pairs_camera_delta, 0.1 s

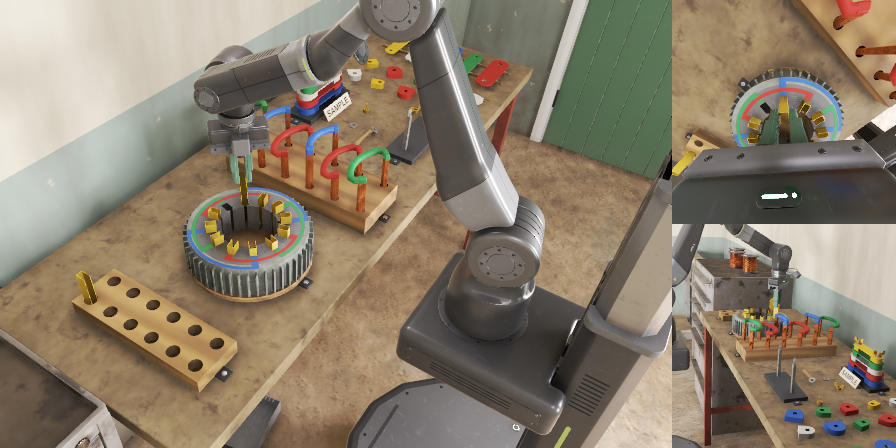R -186 -96 1194, -3 74 67, 98 -12 19, 13. Base. Camera 891, 5 -74 -67

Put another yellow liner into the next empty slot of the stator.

position x=+0 y=+23 z=+19 rotation rx=+0.7 ry=-0.7 rz=+0.8 grip=-3 | base forward=+0 left=+0 turn_left=+0.0
